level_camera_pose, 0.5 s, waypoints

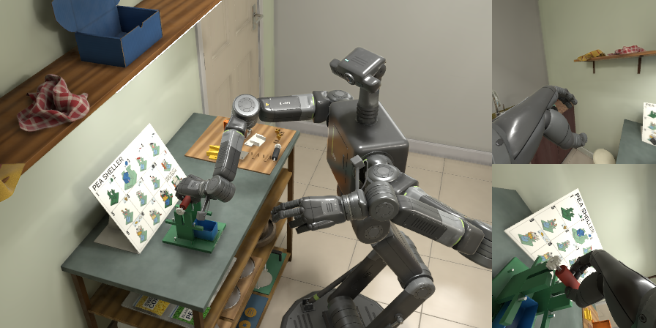R -245 1218 1454, -15 85 51, -89 -34 30, 20, tips 16 29 124, 24 64 125, 7 64 125, -11 43 56, -22 42 51. L 70 875 970, -67 66 35, 73 50 47, 61, tips 15 -8 124, 24 -85 125, 6 -85 125, -10 -40 66, -21 -39 59. Base. Camera 1382, -2 59 80, 100 3 0
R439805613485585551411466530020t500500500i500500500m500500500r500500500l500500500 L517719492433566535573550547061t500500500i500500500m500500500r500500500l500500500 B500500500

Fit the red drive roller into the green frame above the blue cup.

R439809614483585550411465528005t502519494i498490497m499492497l501500500 L517719493433566535573550547062
